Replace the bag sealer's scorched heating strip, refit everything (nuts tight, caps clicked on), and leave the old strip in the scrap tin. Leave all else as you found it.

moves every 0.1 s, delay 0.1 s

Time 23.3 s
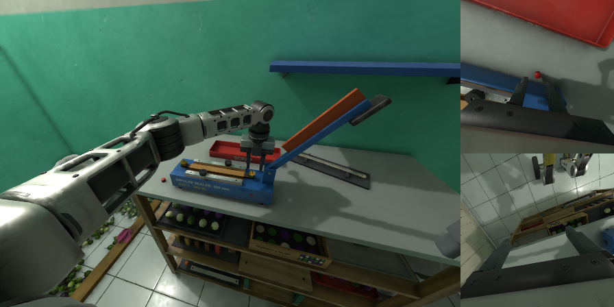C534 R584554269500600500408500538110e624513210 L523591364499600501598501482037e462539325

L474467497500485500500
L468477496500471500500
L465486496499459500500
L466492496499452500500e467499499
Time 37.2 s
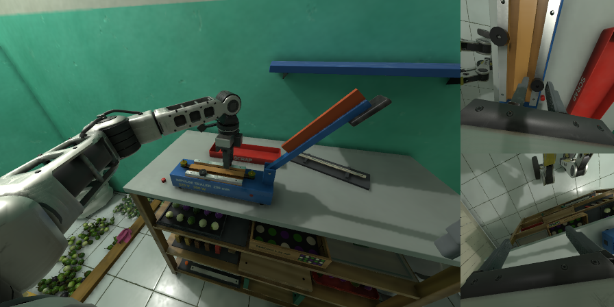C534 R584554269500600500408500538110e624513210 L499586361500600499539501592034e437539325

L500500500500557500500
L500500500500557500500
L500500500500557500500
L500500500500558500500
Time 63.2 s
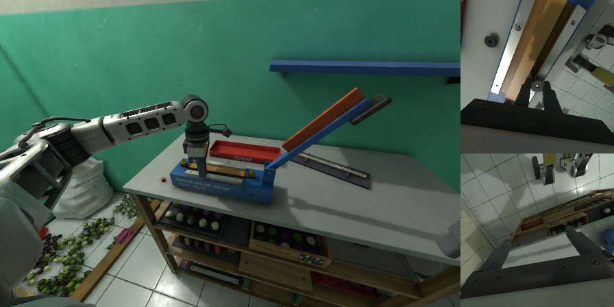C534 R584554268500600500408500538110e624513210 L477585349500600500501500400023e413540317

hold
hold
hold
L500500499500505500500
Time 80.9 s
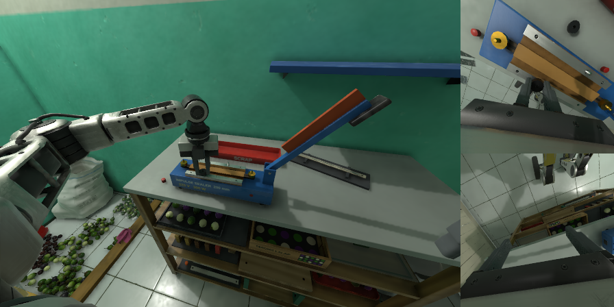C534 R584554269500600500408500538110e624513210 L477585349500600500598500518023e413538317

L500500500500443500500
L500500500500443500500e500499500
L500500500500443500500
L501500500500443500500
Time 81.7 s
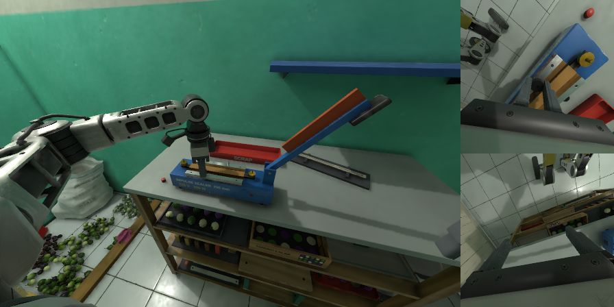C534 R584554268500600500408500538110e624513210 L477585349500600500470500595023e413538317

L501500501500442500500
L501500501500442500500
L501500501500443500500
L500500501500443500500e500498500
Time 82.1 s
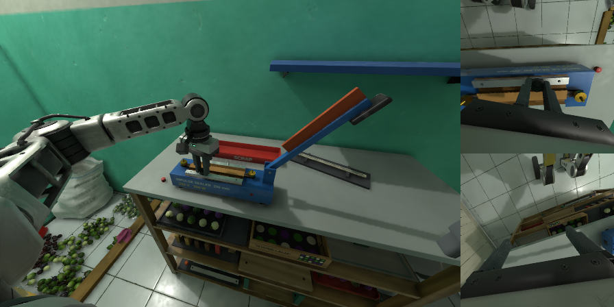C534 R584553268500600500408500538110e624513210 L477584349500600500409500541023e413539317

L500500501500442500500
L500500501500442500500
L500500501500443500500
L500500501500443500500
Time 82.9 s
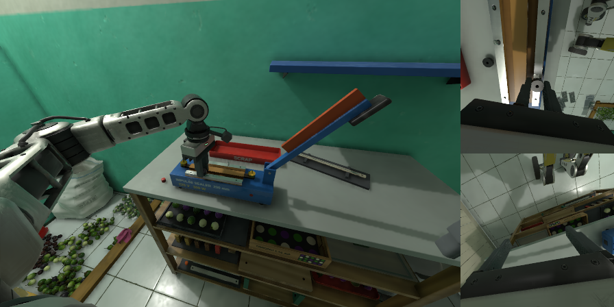C534 R584554269500600500408500538110e624513210 L477585349500600499471499404023e413539317

L500500501501477500500
hold
hold
L500500501500501500511
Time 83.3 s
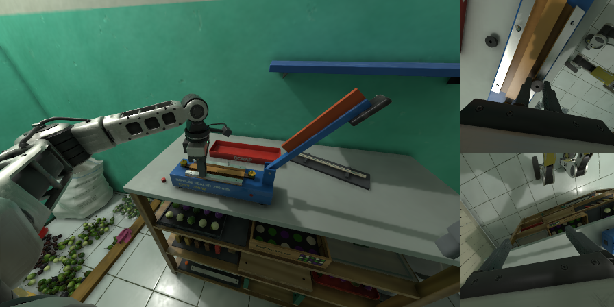C534 R584554268500600500408500538110e624513210 L477585349500600500501500400023e413540317

hold
hold
L500500499501500500500
L500500499501504500500
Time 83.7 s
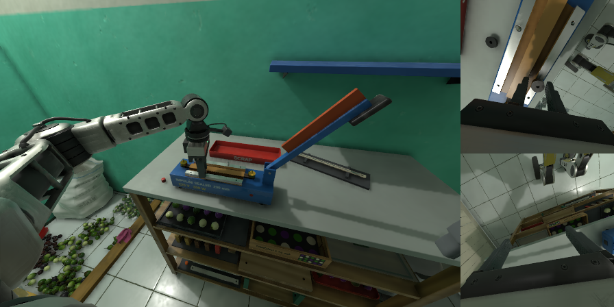C534 R584554268500600500408500538110e624513209 L477585349501600500500500400034e413540317

L500500500500523500500
L500500500500544500500e500498500
L500500500500555500500
L499500500500557500500
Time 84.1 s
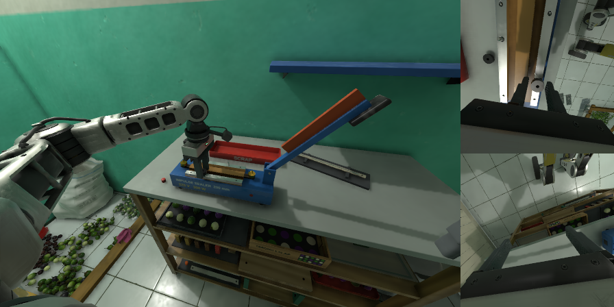C534 R584554269500600500408500538110e624513209 L477585349501600500458500409034e413540317

L500501500500558500500
L500500500500558500500e501497501
L500500500500557500500
L500500500500557500500
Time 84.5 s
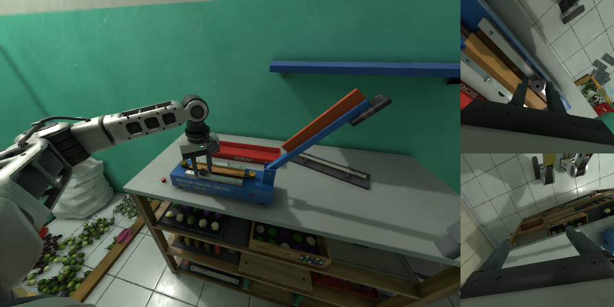C534 R584554268500600500408500538110e624513209 L477585349500600500404500472034e413539317

L500500500500557500500
L500500500500557500500e500498500
L500500500500557500500
L500500500500558500500
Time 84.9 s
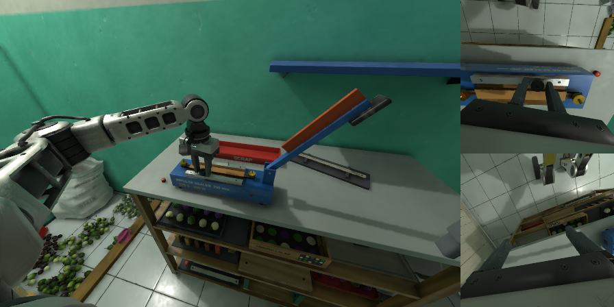C534 R584554269500600500408500538110e624513209 L477585349500600499415500552034e413539317

L500500500500558500500
L500500500500557500500e499496500
L500500500500557500500
L500500501501557500500
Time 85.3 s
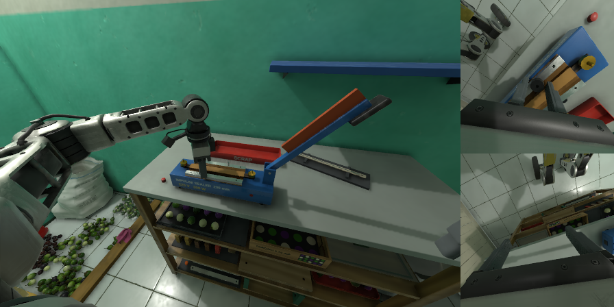C534 R584554268500600500408500538110e624513209 L477585349500600500483500599034e413538317

L500500500500557500500
L500500500500557500500
L500500500500558500500
L500500500500558500500e500498500
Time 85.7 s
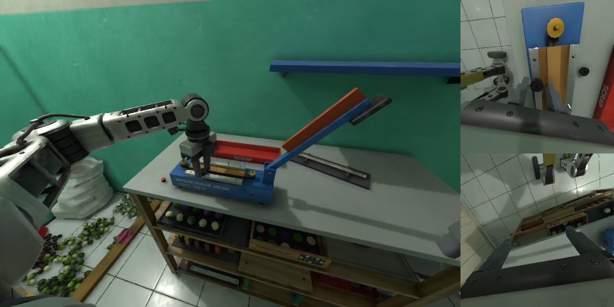C534 R584554268500600500408500538110e624513209 L477585349500600500562500578034e413538317

L500500500500557500500
L500500500500557500500
L500500500500557500500
L500500500500557500500e498498499
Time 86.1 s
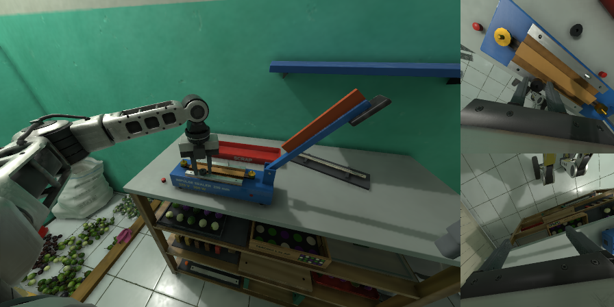C534 R584554269500600500408500538110e624513209 L477585349500600500600500505034e413538317

L500500500500557500500
L500500500500554500500
L500500500500534500500
L500500500500513499466
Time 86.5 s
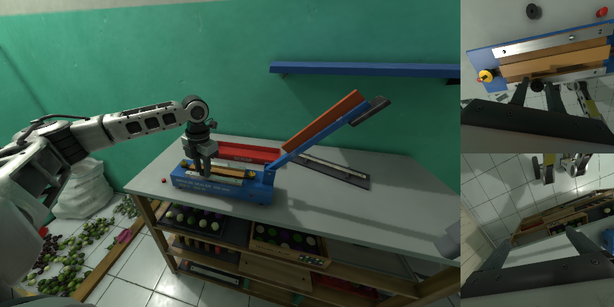C534 R584555269500600500408500538110e624513209 L477586349500600500574500433034e413538317

hold
hold
hold
L500500500500496500500
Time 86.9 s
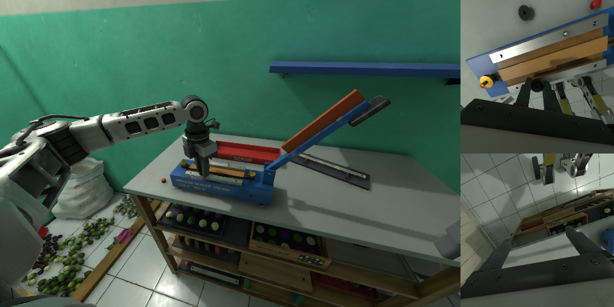C534 R584555268500600500408500538110e624513209 L477585349501600500571500429023e413539317

L500500500500476500500
L500500500500455500500e499497500
L500500500500445500500
L500500500500443500500
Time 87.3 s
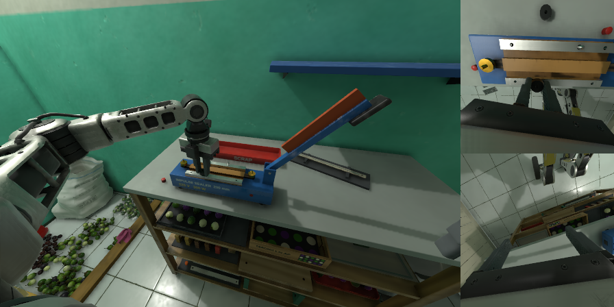C534 R584554268500600500408500538110e624513209 L477585349501600500594500466023e413537317

L500500500500443500500
L500500500500443500500
L500500500500442500500
L500500500500442500500e500499500
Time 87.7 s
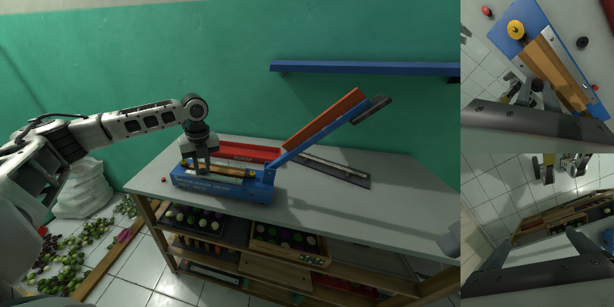C534 R584553268500600500408500538110e624513210 L477584349500600501588500548023e413538317

L501500500500443500500
L501500500500443500500
L501500500500443500500
L501500500500442500500e500500500
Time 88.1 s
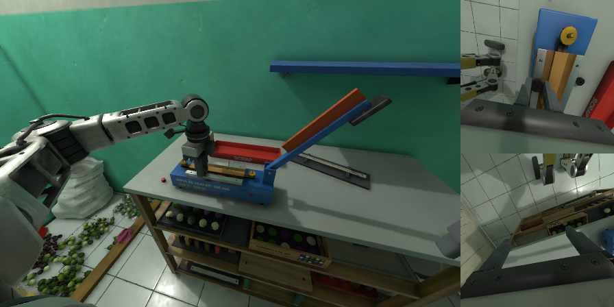C534 R584554269500600500408500538110e624513210 L477585349499600500522500597023e413538317

L501500500500442500500
L501500501500443500500
L501500501500443499500e500500500
L501500501500442499500
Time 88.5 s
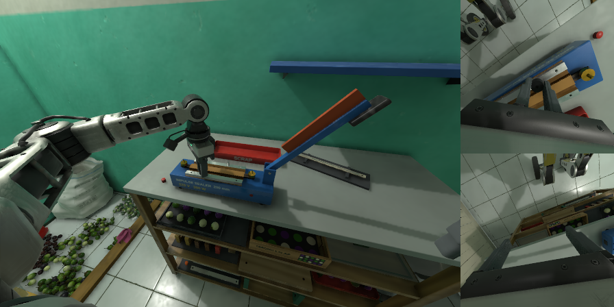C534 R584554269500600500408500538110e624513210 L477585349499600500442499581023e413539317

L501500501500442499500
L501500501500443499500
L501500501500443500500e500500500
L501500501500442500500
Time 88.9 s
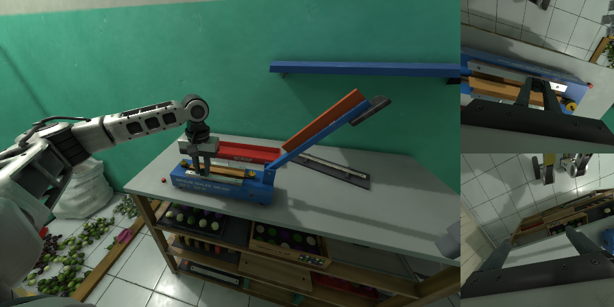C534 R584554268500600500408500538110e624513210 L477585349499600499401500511023e414540317

L500500501500442499500
L500500501500443500500e500500500
L500500501500443500500
L500499501501442500500
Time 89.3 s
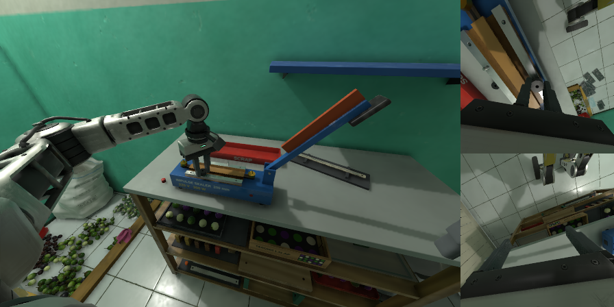C534 R584554269500600500408500538110e624513210 L477585349500600499426499433023e414540317

L500498501501442500500e500499500
L500498501500446500500
L499498501500466500500
L500500500
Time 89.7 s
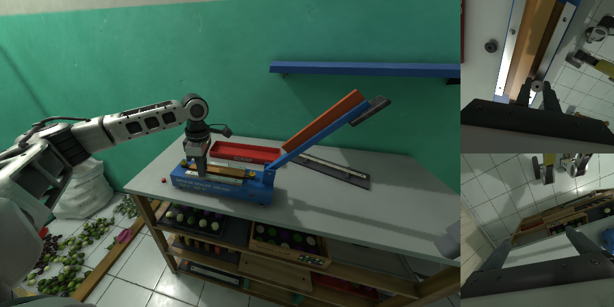C534 R584554269500600500408500538110e624513210 L477585349500600500496500400023e413540317

L500500500500498500500
hold
L500499500500501500500
L500492502500507500500
L500484506500513500500
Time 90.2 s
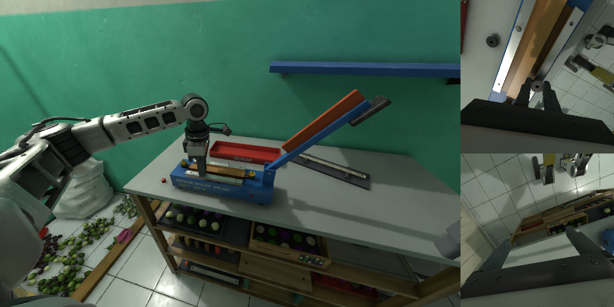C534 R584554268500600500408500538110e624513209 L477584349500600500500500400023e413540317

L500484520501520500500
L500490533500527500500
L500496543500531500500
L501500548501534500500e525492511
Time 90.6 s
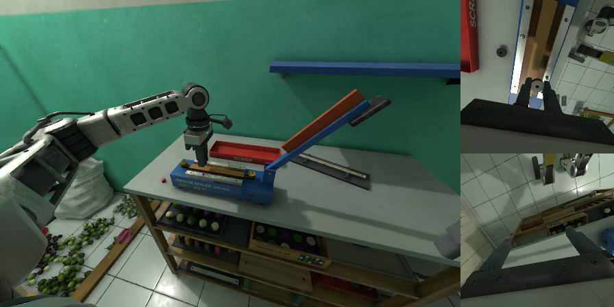C534 R584554268500600500408500538110e624513210 L477579357500600499472499404023e417538319

L501506549501536500500
L500512548501536500500
L500524541501536500500
L500534532501536500500
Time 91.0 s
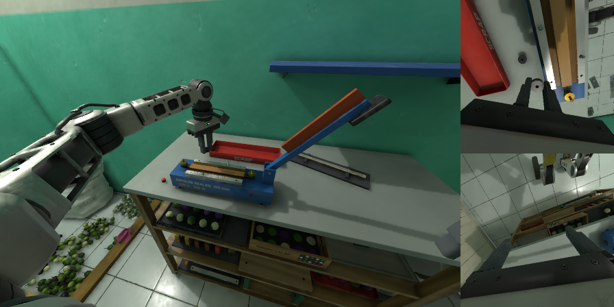C534 R584554268500600500408500538110e624513209 L478580377500600499429499430023e430536324

L500543519501535500500
L500545509501533500500
L500538502501526500500
L500527500500519500500
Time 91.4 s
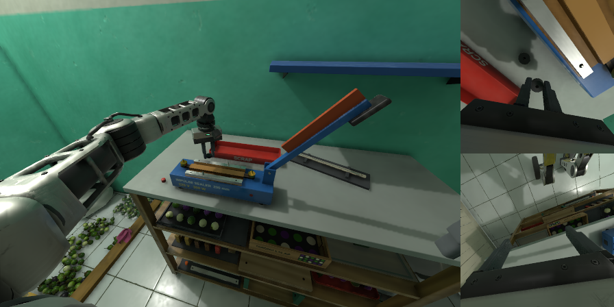C534 R584554268500600500408500538110e624513209 L478597386500600499403500474023e439542325

L500516500500512500500
L500509500500507500500
L500504500
hold
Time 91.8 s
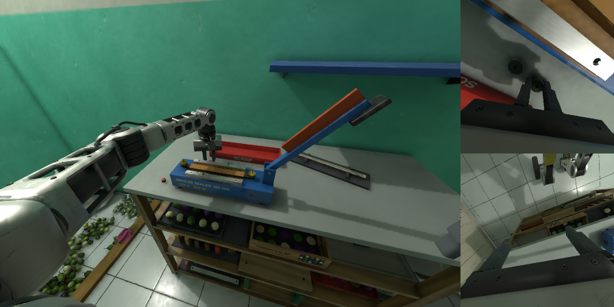C534 R584554268500600500408500538110e624513209 L478605386500600499400500494023e440545325

hold
L500501500500500500511
hold
hold
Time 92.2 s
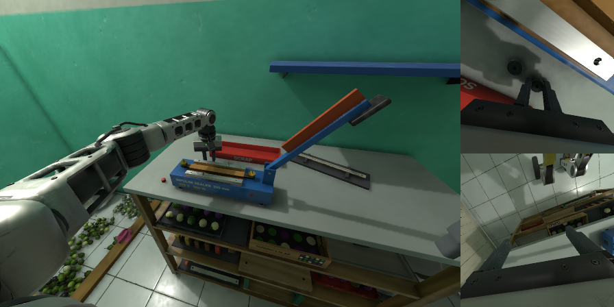C534 R584554268500600500408500538110e624513210 L478605386500600499400500495028e441546325

hold
L500494500500505500500
L500486500500513500500
L500479500500520500500
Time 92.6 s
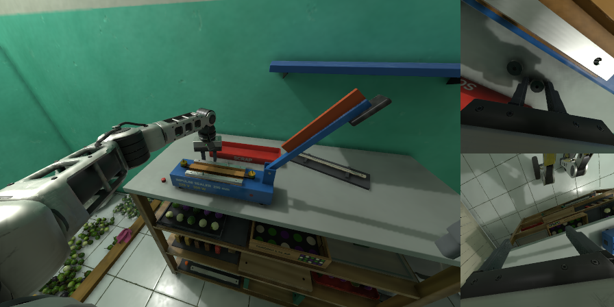C534 R584554268500600500408500538110e624513209 L478605386500600499400500497034e440545325

L500476500500523500500
L501471497500529500495e495485501
L503464491500537500500e491481501
L506462481500544500500e483481498
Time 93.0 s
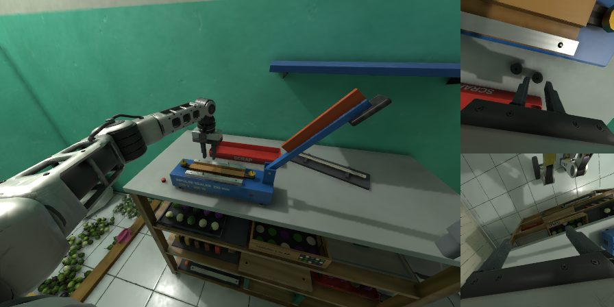C534 R584554268500600500408500538110e624513209 L478595386500600500405500532029e439540325

L510465469500549500500
L513473460500552500500
L516480454500553500500
L515489454499549500500
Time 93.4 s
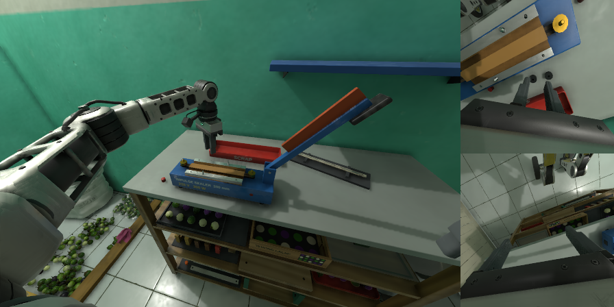C534 R584553268500600500408500538110e624513210 L482579374500600500449499586029e430534324

L514495458499544500500
L511503469499535500500
L506510484499525500500e497502499
L502511495499515500500
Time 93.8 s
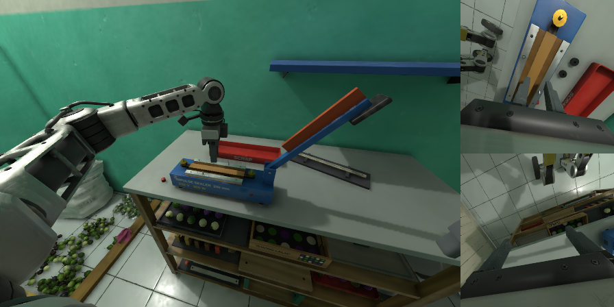C534 R584554269500600500408500538110e624513210 L487577357500600501511499599029e425534322

L500506499
L500502500500501500500
hold
hold
L500504500
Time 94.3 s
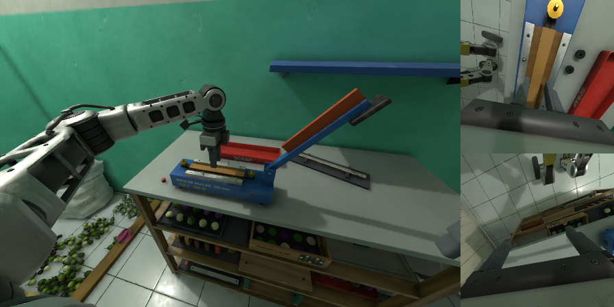C534 R584554268500600500408500538110e624513210 L488580355499600500525500597029e425535322

L500509499500500499500
L500515499
L500518500
L500515500
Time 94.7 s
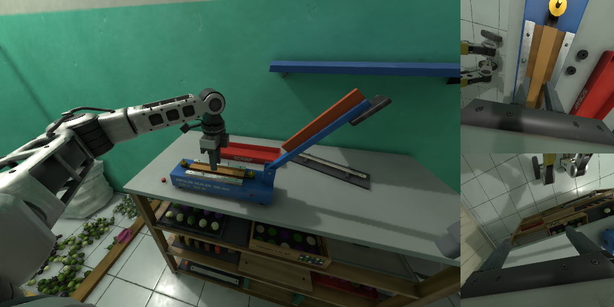C534 R584554268500600500408500538110e624513210 L488584355500600500525500597029e424537322

L500510500
L500505500
hold
hold
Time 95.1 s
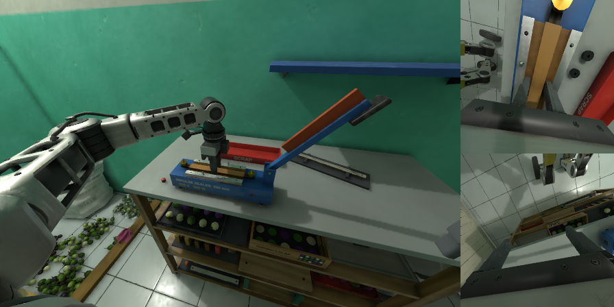C534 R584554268500600500408500538110e624513209 L488588355500600500525500597029e424539322

hold
L500500500500500500488
hold
hold
hold
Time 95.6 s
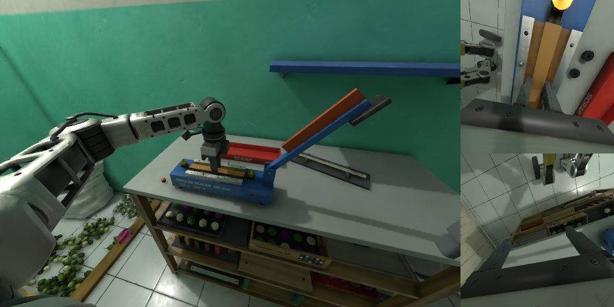C534 R584554268500600500408500538110e624513209 L488588355500600500525500597023e424539322

L500495500
L500486500
L500477501
L499471502500499500500
L494471510500497500500
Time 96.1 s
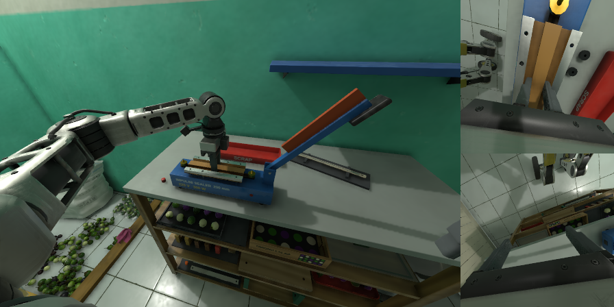C534 R584554268500600500408500538110e624513209 L488583355500600500524500597023e424537322

L485472522500494500500
L478478533500493500500
L473487540500492500500
L471494543500492500500e507492502
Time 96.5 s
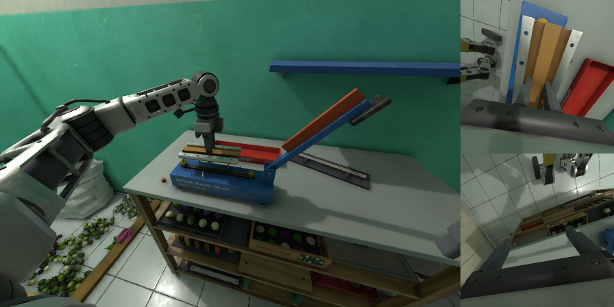C534 R584554268500600500408500538110e624513209 L482572364500600500517500598023e425533322

L471498543501492501500e511492503
L469502542501492501500e514494504
L466508539501493500500
L463516531501493500500
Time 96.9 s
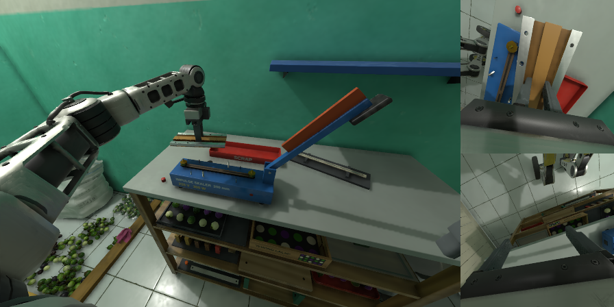C534 R584554268500600500408500538110e624513209 L470571382500600499505501600023e430530324

L462526520501492501500
L463533509501492501500
L464538500500492500500
L467540494500492500500
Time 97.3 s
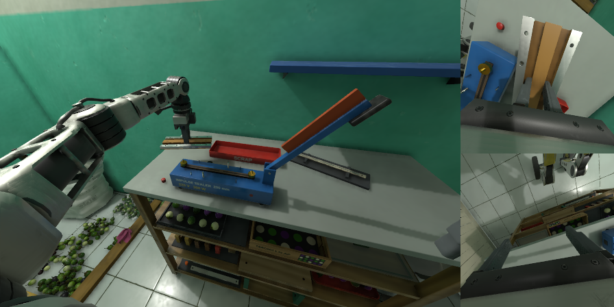C534 R584554268500600500408500538110e624513209 L454582391500600500494500600023e429534323

L470540491500493500500
L477536492500494500500
L486529496500496500500
L495521499500498500500
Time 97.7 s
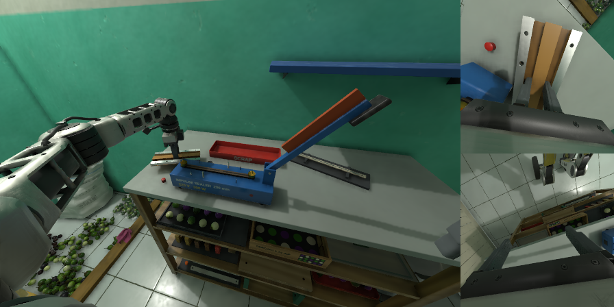C534 R584554268500600500408500538110e624513209 L441599388500600500484500599023e419542319

L499512499
L501506499
L500501500
hold
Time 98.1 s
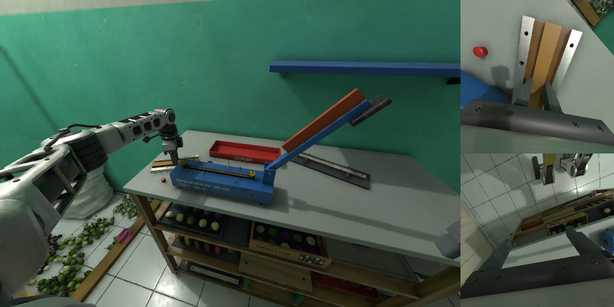C534 R584554268500600500408500538110e624513209 L440605388500600500482500598023e419544319

hold
L500500500500500500510
L500500500500500500505
hold
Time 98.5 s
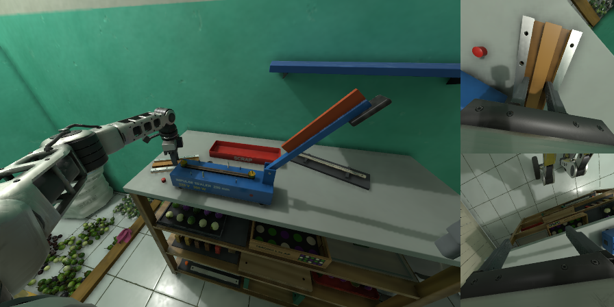C534 R584554268500600500408500538110e624513209 L440605388500600500482500598030e419544319

hold
L500495500e500494502
L500486500
L500477500500501500500
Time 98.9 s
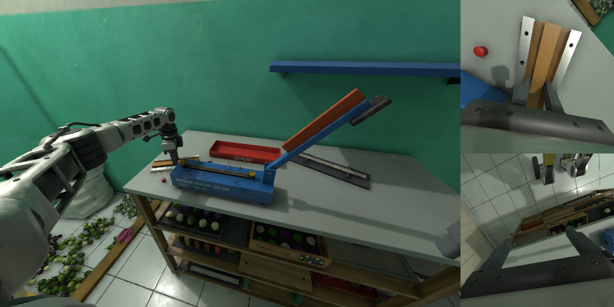C534 R584554268500600500408500538110e624513209 L440603388500600500482500598028e419543319

L501474499500503500500
L505469497500507500508
L514462492500510500500
L526462487500511500500
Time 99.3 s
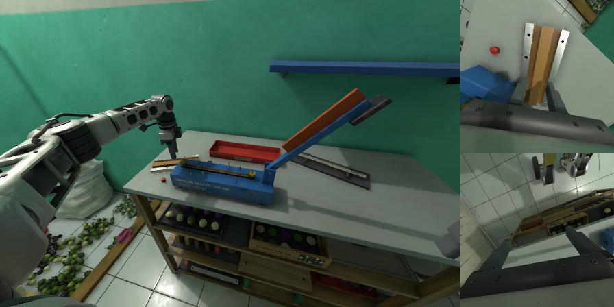C534 R584554268500600500408500538110e624513209 L441591387500600500489500599036e417539319

L538471481500512500500
L546483477499513500500
L549491475499513500500e507495504
L550495474500513500500
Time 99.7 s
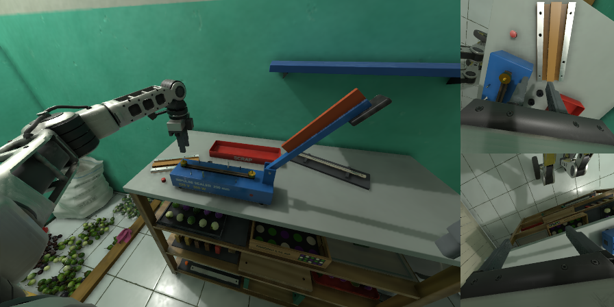C534 R584554268500600500408500538110e624513210 L458580379500600500507500600036e417535319

L550496474500513500500
L550497474499513500500
L550496474499513500500
L550496474500513500500
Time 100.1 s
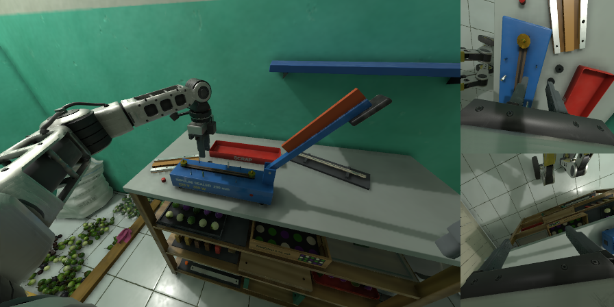C534 R584554268500600500408500538110e624513209 L479578367500600500526500596036e423534322

L550496475500513500500e527497509
L550496475500513499500e530495507
L550496475500513499500
L548497475500512500500
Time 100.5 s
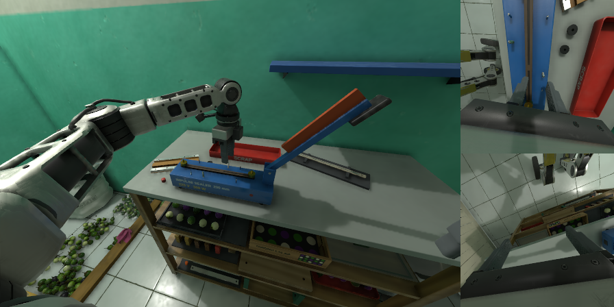C534 R584554269500600500408500538110e624513210 L501577356500600500545500589036e435534325

L544499477500511500500
L533505483500509500500
L518512491499507500500
L506513497499504499500
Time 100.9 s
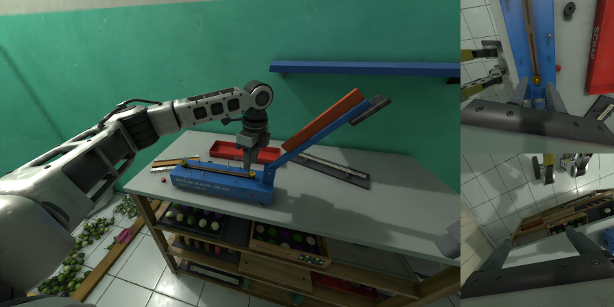C534 R584554268500600500408500538110e623513210 L517578348499600500558500582036e449534326

L501507500500502499500
hold
hold
hold
hold
